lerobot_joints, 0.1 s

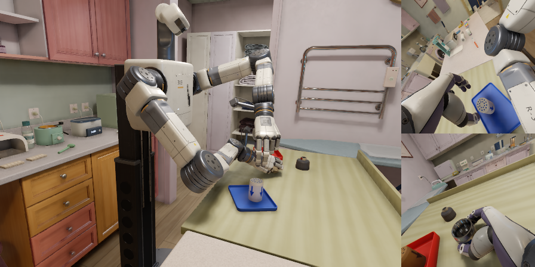R joints 47 12 -91 100 -17 -63 149, 491 176 914, 30 81 -50, 94 -34 0, 48, tips 15 15 124, 24 78 125, 7 78 125, -10 42 56, -22 42 51. L joints 110 11 -117 102 95 -29 18, 456 -121 1031, 0 1 -100, -28 96 1, 62, tips 16 -9 124, 23 -85 126, 6 -85 125, -10 -40 66, -21 -39 59. Torso joints 748. Base. Camera 526 -860 1281, -34 91 -23, 93 35 3
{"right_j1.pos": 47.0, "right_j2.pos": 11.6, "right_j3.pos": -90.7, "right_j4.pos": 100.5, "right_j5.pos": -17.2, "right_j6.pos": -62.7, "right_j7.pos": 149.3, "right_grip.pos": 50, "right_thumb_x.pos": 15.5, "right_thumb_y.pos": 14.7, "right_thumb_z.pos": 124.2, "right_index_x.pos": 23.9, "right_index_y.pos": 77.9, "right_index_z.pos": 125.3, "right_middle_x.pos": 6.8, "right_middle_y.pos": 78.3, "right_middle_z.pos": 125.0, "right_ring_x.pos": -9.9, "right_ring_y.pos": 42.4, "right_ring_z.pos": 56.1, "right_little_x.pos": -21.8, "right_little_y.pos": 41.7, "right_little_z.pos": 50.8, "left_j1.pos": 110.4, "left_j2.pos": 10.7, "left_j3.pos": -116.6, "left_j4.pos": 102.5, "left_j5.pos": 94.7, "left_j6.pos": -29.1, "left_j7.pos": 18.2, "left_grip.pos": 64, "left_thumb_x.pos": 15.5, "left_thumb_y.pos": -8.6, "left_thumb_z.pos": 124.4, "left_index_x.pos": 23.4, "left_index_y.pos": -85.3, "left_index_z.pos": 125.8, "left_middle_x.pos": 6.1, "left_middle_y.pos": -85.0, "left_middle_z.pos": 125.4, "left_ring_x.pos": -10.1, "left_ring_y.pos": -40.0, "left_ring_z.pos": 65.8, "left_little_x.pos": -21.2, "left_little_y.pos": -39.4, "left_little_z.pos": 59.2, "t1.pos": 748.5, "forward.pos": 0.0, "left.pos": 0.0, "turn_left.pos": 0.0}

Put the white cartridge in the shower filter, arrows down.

{"right_j1.pos": 47.1, "right_j2.pos": 11.5, "right_j3.pos": -90.8, "right_j4.pos": 100.5, "right_j5.pos": -17.1, "right_j6.pos": -62.8, "right_j7.pos": 149.2, "right_grip.pos": 35, "right_thumb_x.pos": 18.1, "right_thumb_y.pos": 60.7, "right_thumb_z.pos": 107.3, "right_index_x.pos": 22.1, "right_index_y.pos": 51.4, "right_index_z.pos": 118.3, "right_middle_x.pos": 5.2, "right_middle_y.pos": 55.5, "right_middle_z.pos": 117.9, "right_ring_x.pos": -10.2, "right_ring_y.pos": 41.8, "right_ring_z.pos": 56.4, "right_little_x.pos": -21.1, "right_little_y.pos": 40.8, "right_little_z.pos": 51.2, "left_j1.pos": 105.1, "left_j2.pos": 10.7, "left_j3.pos": -116.4, "left_j4.pos": 102.0, "left_j5.pos": 86.3, "left_j6.pos": -29.1, "left_j7.pos": 22.2, "left_grip.pos": 64, "left_thumb_x.pos": 15.5, "left_thumb_y.pos": -8.3, "left_thumb_z.pos": 124.5, "left_index_x.pos": 23.8, "left_index_y.pos": -85.8, "left_index_z.pos": 125.4, "left_middle_x.pos": 6.1, "left_middle_y.pos": -85.0, "left_middle_z.pos": 125.5, "left_ring_x.pos": -10.1, "left_ring_y.pos": -39.9, "left_ring_z.pos": 65.8, "left_little_x.pos": -21.5, "left_little_y.pos": -39.3, "left_little_z.pos": 58.6, "t1.pos": 747.6, "forward.pos": 0.0, "left.pos": -0.1, "turn_left.pos": 0.0}
